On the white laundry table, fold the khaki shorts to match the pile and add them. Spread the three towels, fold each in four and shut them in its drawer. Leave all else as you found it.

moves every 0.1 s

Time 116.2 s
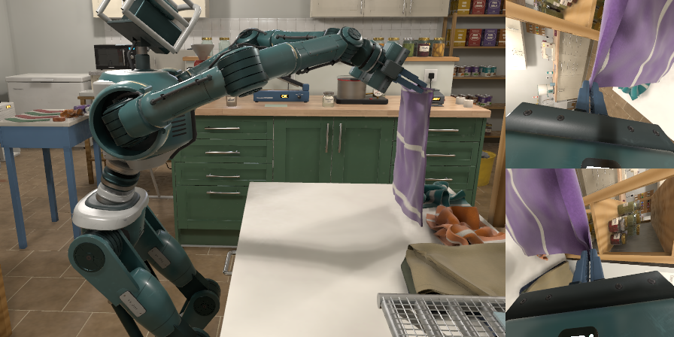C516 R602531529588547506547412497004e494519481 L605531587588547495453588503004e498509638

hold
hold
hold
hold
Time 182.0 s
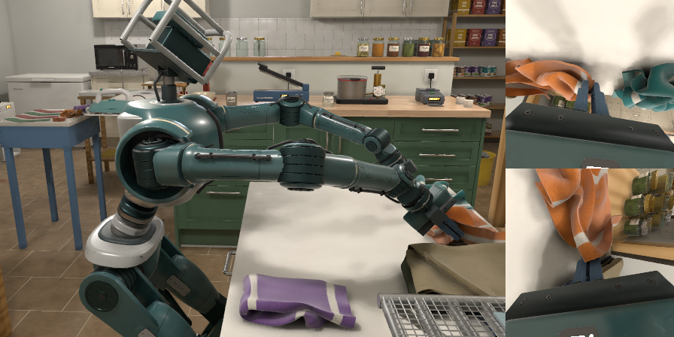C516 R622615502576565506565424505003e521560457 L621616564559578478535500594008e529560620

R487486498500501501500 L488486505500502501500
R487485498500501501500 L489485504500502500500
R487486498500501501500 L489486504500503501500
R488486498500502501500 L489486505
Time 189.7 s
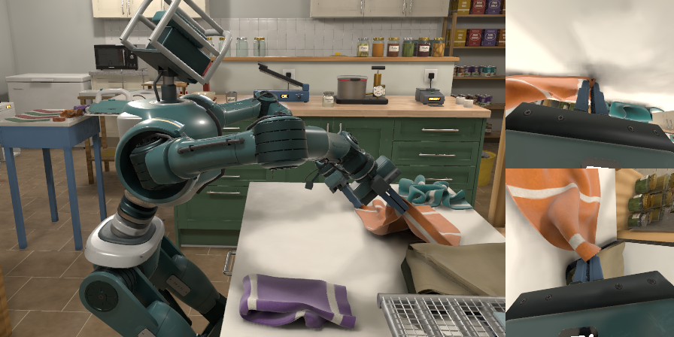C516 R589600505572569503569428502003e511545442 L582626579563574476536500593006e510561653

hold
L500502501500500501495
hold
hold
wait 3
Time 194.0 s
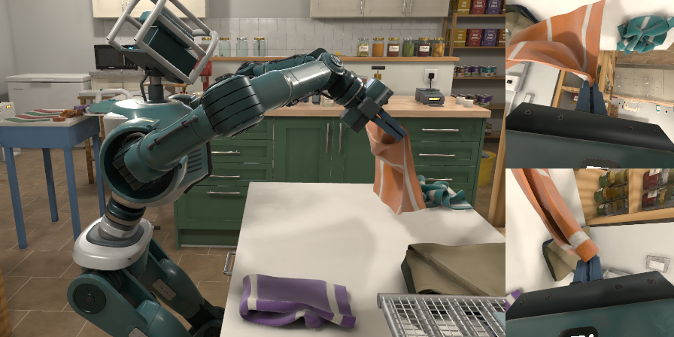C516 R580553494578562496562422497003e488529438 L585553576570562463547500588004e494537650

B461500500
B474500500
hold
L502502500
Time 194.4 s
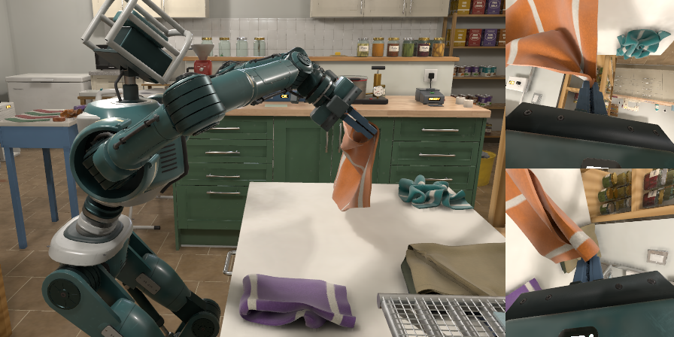C516 R564552495579561496561421497003e476529439 L569552577570561463547500588004e481537651

hold
hold
hold
hold
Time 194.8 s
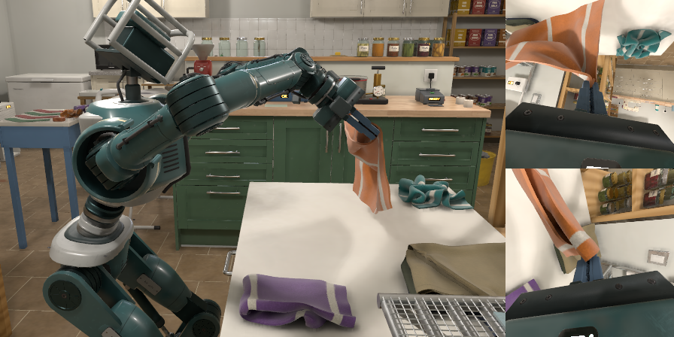C516 R566553495579562496562421497003e476529439 L570553577570561463547500588004e482537651

hold
hold
R509502498500500503500 L509502500500500501500
R519505497500500507500 L519505501501500502500
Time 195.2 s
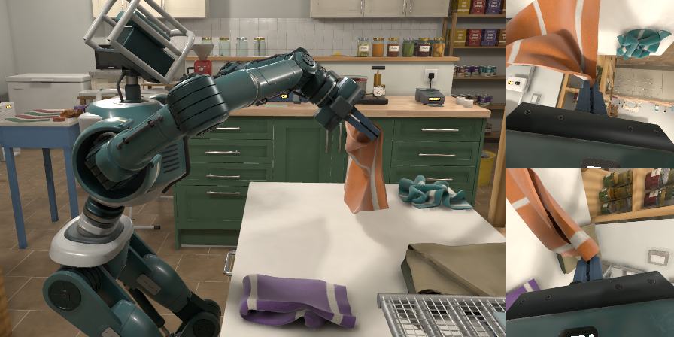C516 R567553494577563496563423497003e477529440 L571553577569562463547500588004e483537650

R523507496501500508500 L523507501
R521506496501500507500 L522506501501500501500
R521505496500500507500 L521505501501500502500
R522505496500500508500 L522505501501501502500
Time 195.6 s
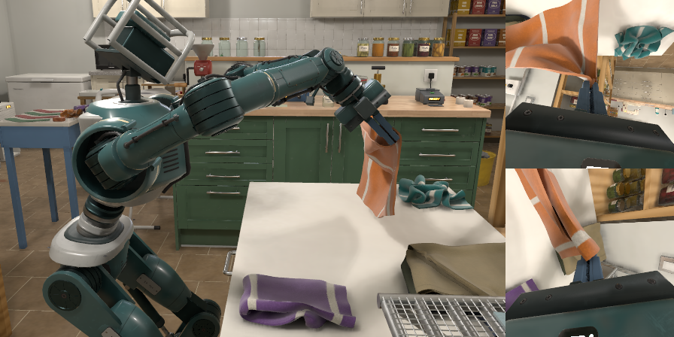C516 R577556493569572496572431496003e483531447 L581556578567565464547500588004e489538645

R522505497500501508500 L523506502501501501500
R519505497500501507500 L520505501501500501500e511500485
R511503498500500504500 L511502501501500501500
L503500500
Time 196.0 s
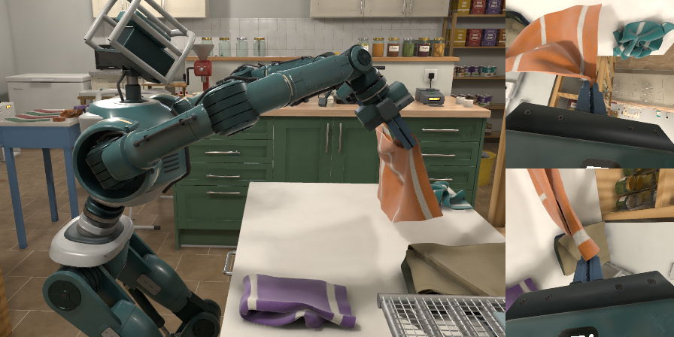C516 R585558491561579496579439496003e489533455 L589558578565567465547500588004e493539639

hold
hold
hold
hold
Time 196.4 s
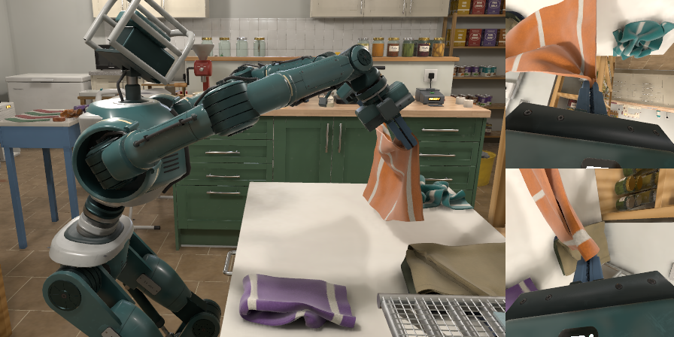C516 R585558491562579496579438496003e489533455 L589558578565567465547500588004e493539639

hold
R501500499
hold
hold
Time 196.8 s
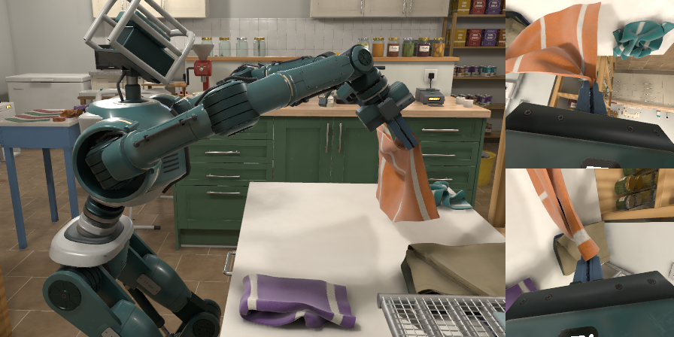C516 R585558491562579496579438496003e489533455 L589558578565567465547500588004e493539639

hold
hold
hold
hold
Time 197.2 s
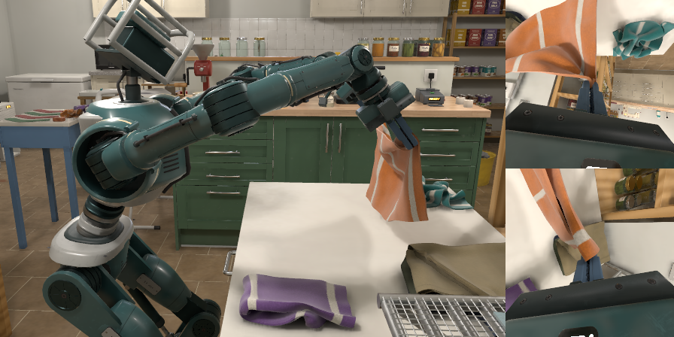C516 R585558491562579496579438496003e489533455 L589558578565567465547500588004e493539639

hold
hold
hold
hold
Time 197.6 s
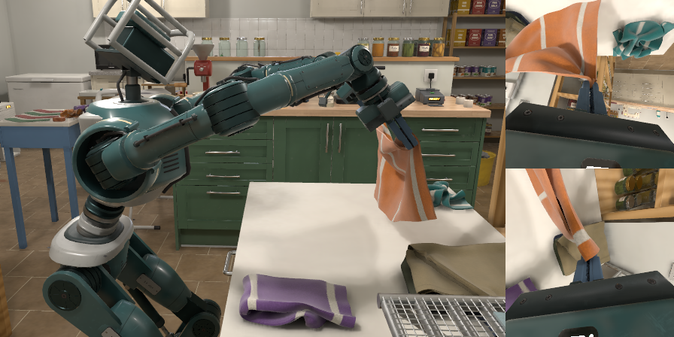C516 R585558491562579496579438496003e489533455 L589558578565567465547500588004e493539639

hold
hold
hold
hold
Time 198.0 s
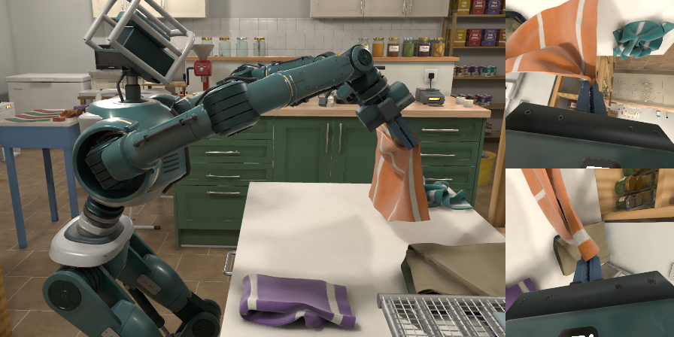C516 R585558491562579496579438496003e489533455 L589558578565567465547500588004e493539639

hold
hold
hold
hold
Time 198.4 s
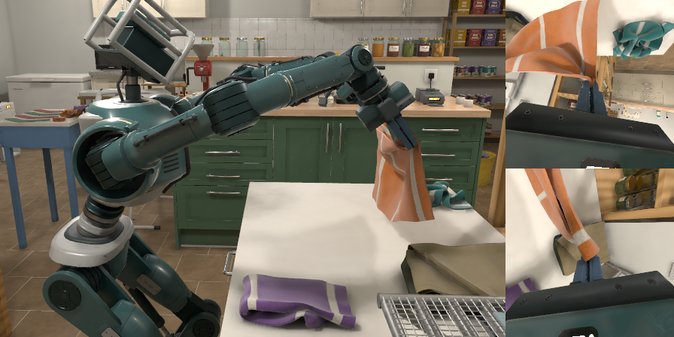C516 R585558491562579496579438496003e489533455 L589558578565567465547500588004e493539639

hold
hold
hold
hold
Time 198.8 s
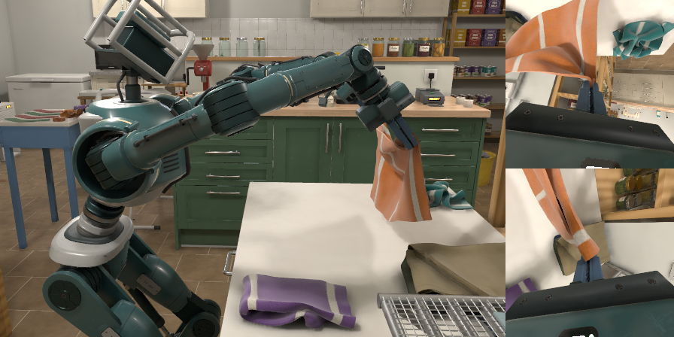C516 R585558491562579496579438496003e489533455 L589558578565567465547500588004e493539639

hold
R495507500501500506500 L495507501501497501500
R490514500501500511500 L490514501501494502500
R487517500500500512500 L488517502501492503500
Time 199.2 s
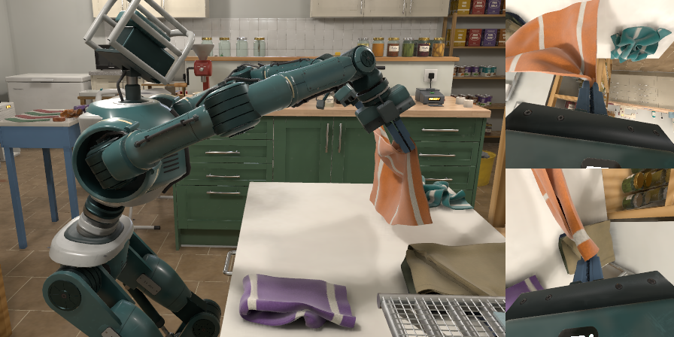C516 R584560491557582497582443495003e490534456 L588560578566568468544500590004e492538640

R486517500500500512500 L487517502501492503500
R486517500501500513500 L486517502502493503500
R485517500501500513500 L485517502502493503500
R484517500501500511500 L484518501501495503500
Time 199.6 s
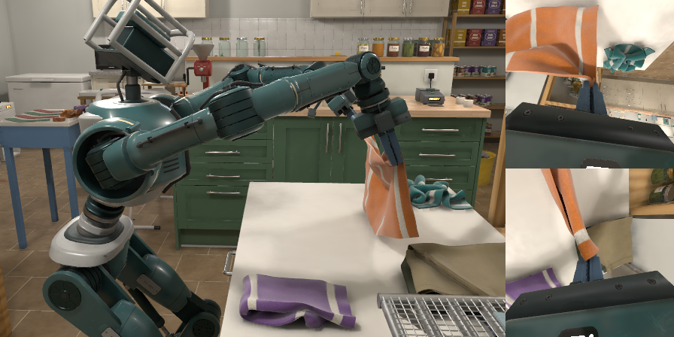C516 R577569491538592498592462495003e492536457 L581569579566572478532500595004e490538643

R483518501500500510500 L482518501500497503500e494499507
R481519501500500511500 L481519502501498503500
R480519500501501511500 L480519501501498502500
R479520500501501510500 L479521501501498502500
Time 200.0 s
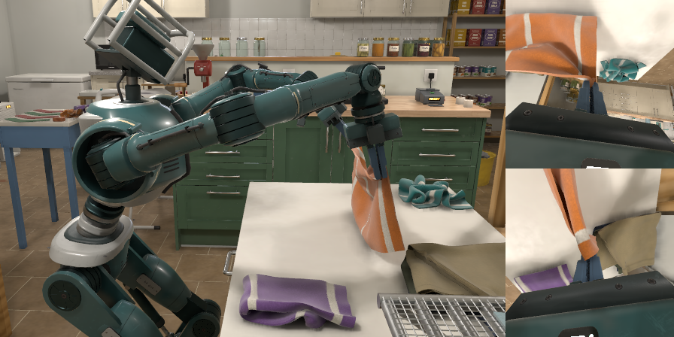C516 R568577491524597499597476495003e492538456 L573577580564574481529500596004e488538646

R477520501501500510500 L478521502501498503500
R476520501500500511500 L477521502500498503500
R477520501500500511500 L476521501500498503500
R477521501501500511500e499505494 L477520502501498502500
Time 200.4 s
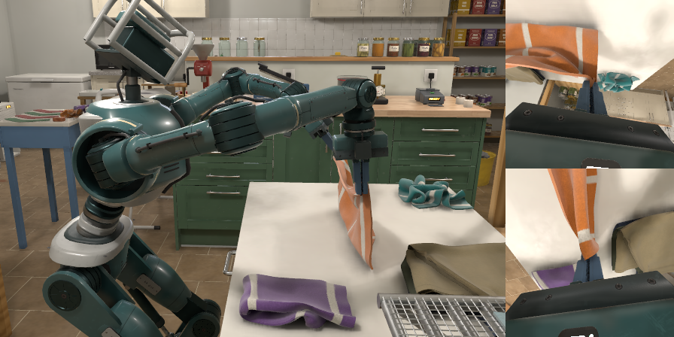C516 R560585492510599499599490494003e492542452 L564585580563576483527500596004e485541651

R477520501501500511500 L477519502501498502500
R477519501501500510500 L477519502501498503500e495501505
R477519501501500510500 L478520502501498503500
R478519501500500510500 L478519501501498502500
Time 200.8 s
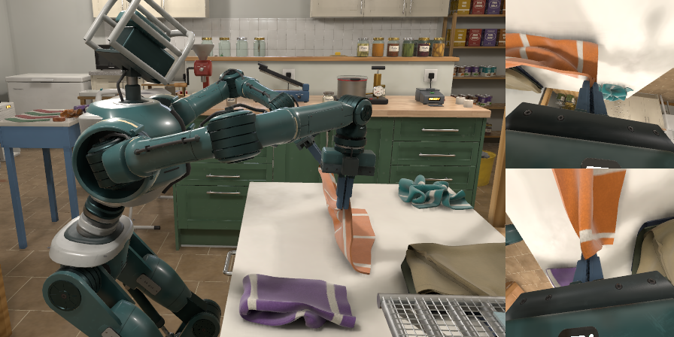C516 R548595492493600501600507495003e491545449 L553595581560579486524500597004e482542654

R479518501500500508500 L478519501500499502500
R478519501501500507500 L478519501500500503500
R478520501501500507500 L478520501501500503500
R478520501500500508500 L478520501501499503500
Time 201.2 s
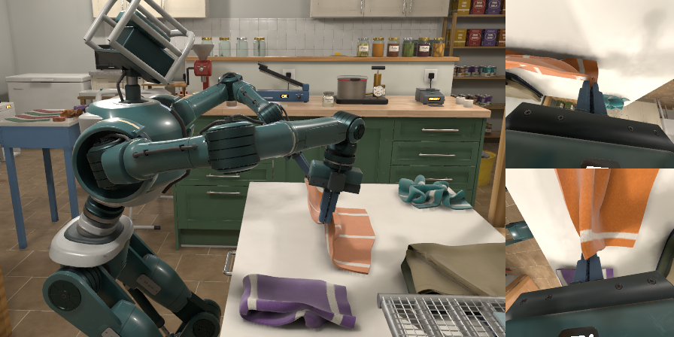C516 R538603493482598501598518495003e490549445 L543603581558581486523500597004e481545656

R478520502500500508500 L478520502500499503500
R478519501501500508500 L478519502500500502500
R478518501501500507500 L479518501501500502500
R480516501500500507500 L480517501501500503500
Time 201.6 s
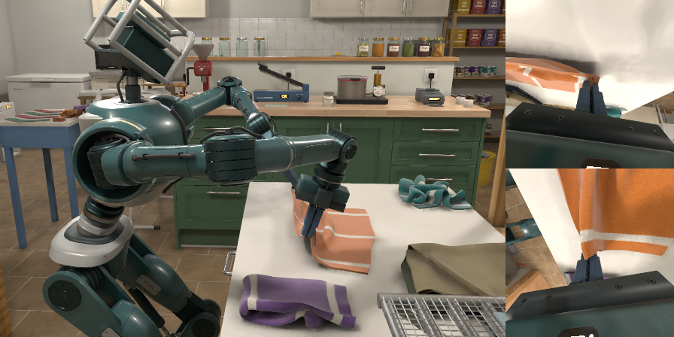C516 R530611493472596502596528495003e490553443 L534611582555582487523500597004e480549658

R481515501500500508500 L480515501501500503500e499502502
R482513501501500508500 L482514501e500502500
R482512501501500507500 L483512501500499502500
R484510501500500505500 L484510501500499503500
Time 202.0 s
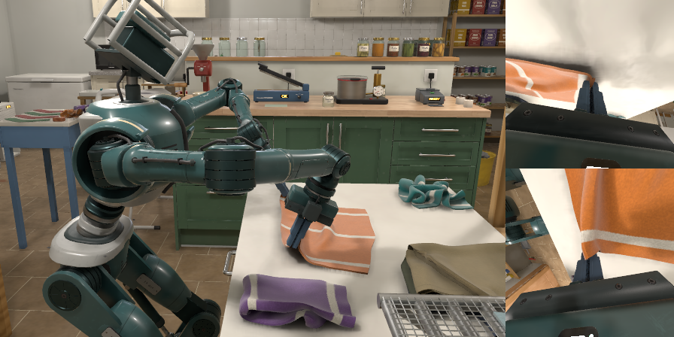C516 R521618494460592502592540495003e489557441 L525618582552585488523500597004e479551659

R486509501500500504500 L486509501501500502500
R487508500500500504500e498501497 L487508501501500501500
R487507500500500503500 L487507501500500502500
R488505501500500503500 L488506501500500502500
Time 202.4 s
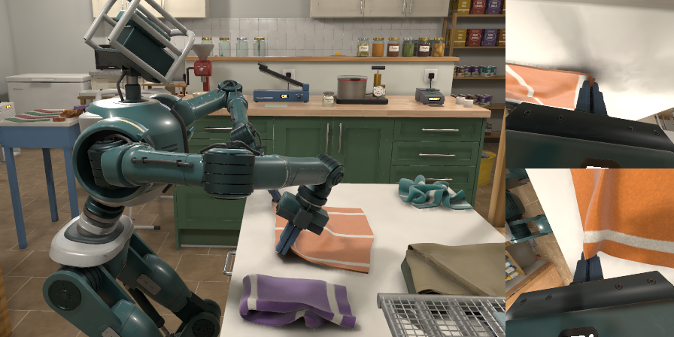C516 R514622494455590502589545495003e488558440 L519622583550586488523500597004e479552660

R490505501500500503500 L490504501
R494503500 L494502500
L498501500
hold
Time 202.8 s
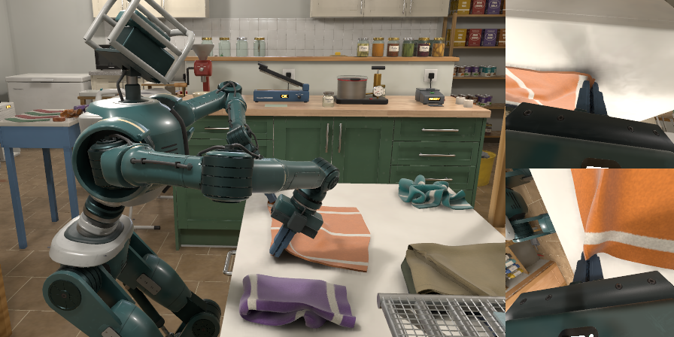C516 R512623494453588502588547495003e488559439 L516623583549586488523500597004e479553660

hold
hold
R496501499500500502500 L500501500
R491502498
R489502498501500502500 L499501501
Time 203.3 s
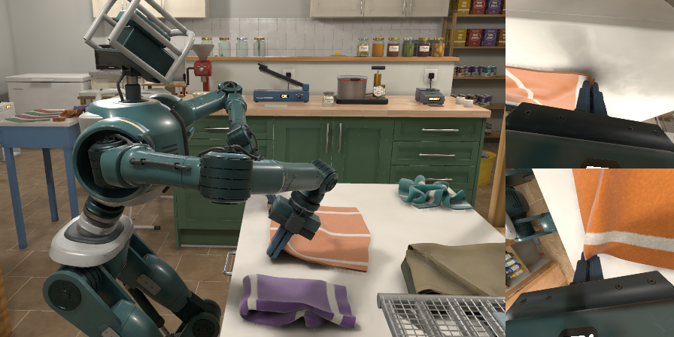C516 R509624494452588502587548495003e488559438 L516623583549586488523500597004e479553660

R489502498501500503500 L499501501
R490502498500500503500 L499502501
R490502498500500503500
R490502498500500503500 L499501501
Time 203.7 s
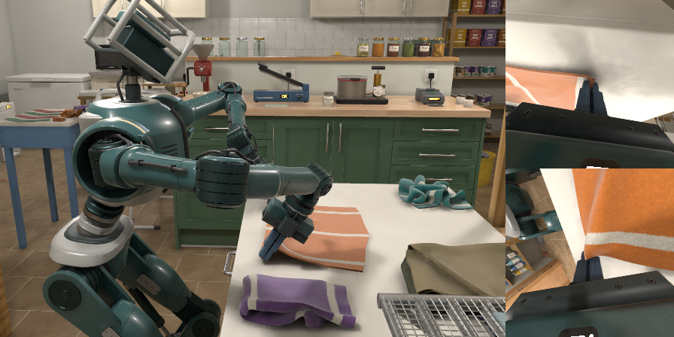C516 R505625493449586503586551496003e486561436 L516624583549586488523500597004e479553660

R490502497 L500501501
R494501498500500501500 L500501501
hold
hold
hold
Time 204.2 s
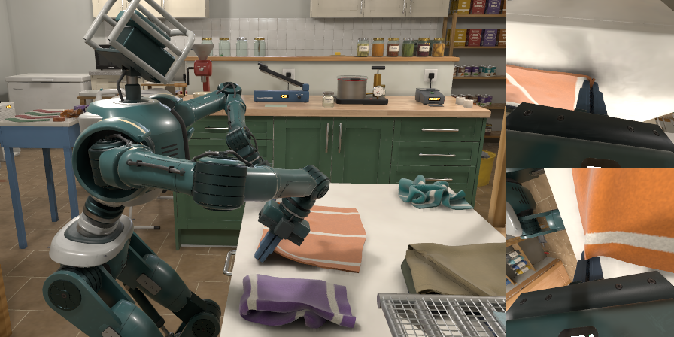C516 R503625492447585503585553495003e485561435 L516624583549586488523500597004e478554661

R499500500
R499500500500500500510 L500500500501500501510
R499500499500500500506 L500500500501500501506
R499499498500500500512 L500499500500500501513
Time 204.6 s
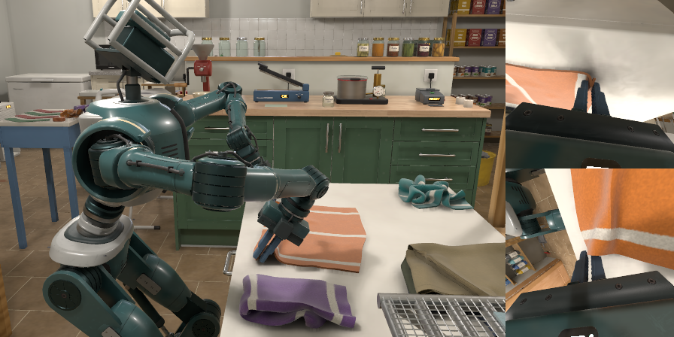C516 R502625492447585503585553495008e485561435 L516624583548587489523500597009e479553660

R499498498 L500499500500500501500
R499498498500500500513 L500499501500499501518
R498497497 L500499501501500502500
R498494495500500500504 L501497501501500503503
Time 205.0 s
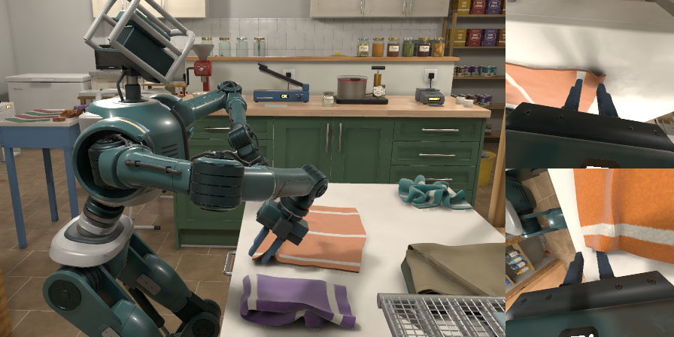C516 R502624491447585503585553495025e484561434 L516624584546588489523500597028e479553660

R497488493499500498500 L501489501501500505500
R497482490499500496504 L501481502502500507503
R497479490500500496500 L501477502502500509500
R499479492500500496503 L503478501501498509500
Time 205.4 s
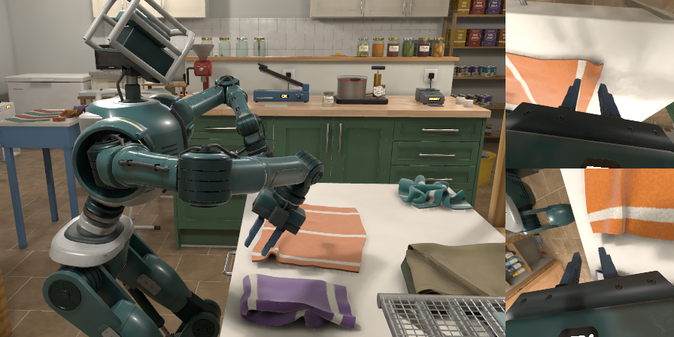C516 R500616487452588503588548495036e479557430 L516615585535593492522500597033e478548660

R502483496500500495500 L505483500500491507500
R504487500500500494503e496489499 L506488499498486505505
R507489503499500494500 L508491498498484505500e506489492
R510489504499500494500 L510491497498483505503
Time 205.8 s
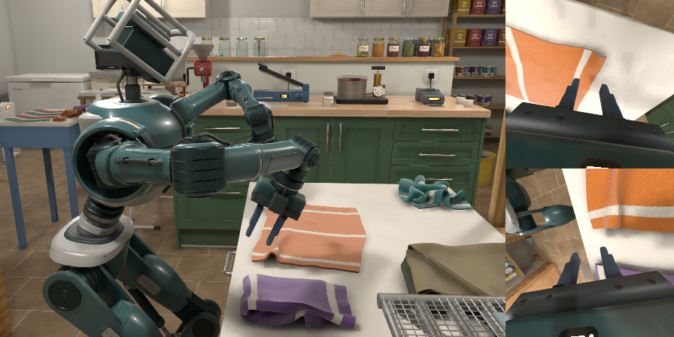C516 R503610487460592502592540495039e477553428 L519610584528596496501504600041e479544657

R512490504500500494500 L511492495498483505500
R513491505500500494505 L512493494498484504503
R515493506500500494500 L513494495498483504500
R516494506500500494503 L513495494497483505500
